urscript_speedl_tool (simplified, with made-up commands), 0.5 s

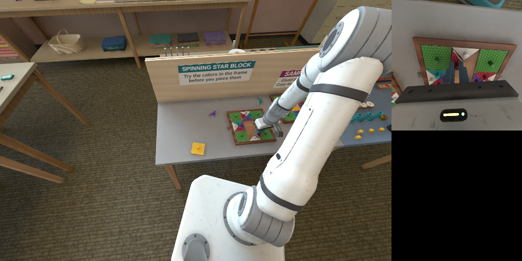R 346 692 431, -3 100 9, -96 0 -27, 9. Base. Camera 736, 0 84 54, 100 0 0

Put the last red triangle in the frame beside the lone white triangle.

speedl(in_tool([0.001, 0.000, 0.005, -0.01, 0.00, -0.17]), a=5)
rq_move(255)
set_base([0.000, 0.000, 0.000])
